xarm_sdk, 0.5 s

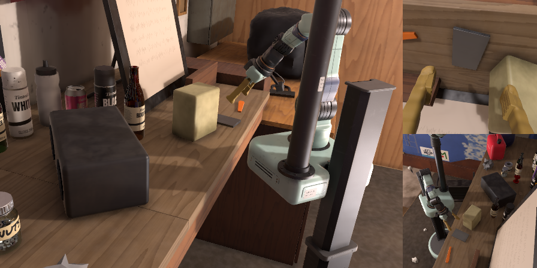R 350 63 114, 47 31 -82, -55 84 1, 90. Camera -681 726 517, 81 -42 -42, -43 -90 7
arm.set_servo_cartesian([350.0, 63.4, 114.4, 179.6, 34.4, -147.0])
arm.set_gripper_position(765)

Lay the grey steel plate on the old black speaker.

arm.set_servo_cartesian([379.3, 74.2, 83.6, 180.0, 41.9, -145.2])
